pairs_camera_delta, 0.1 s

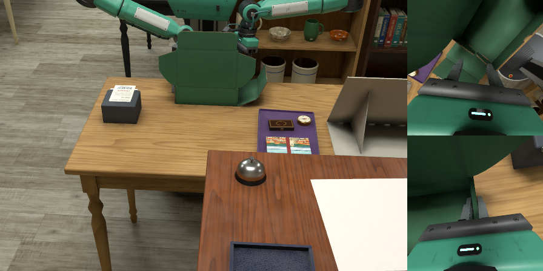R -102 -172 1816, -13 99 2, -99 -13 -1, 14. L 142 -255 1788, -10 88 47, -39 -47 79, 57. Base. Camera 954, 0 -81 -58

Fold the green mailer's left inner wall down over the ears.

R: position x=-2 y=+2 z=+1 rotation rx=+0.1 ry=-0.2 rz=+0.8 grip=-2 | L: position x=+26 y=-5 z=-13 rotation rx=-3.2 ry=-14.5 rz=-5.5 grip=-28 | base forward=+0 left=+0 turn_left=+0.0
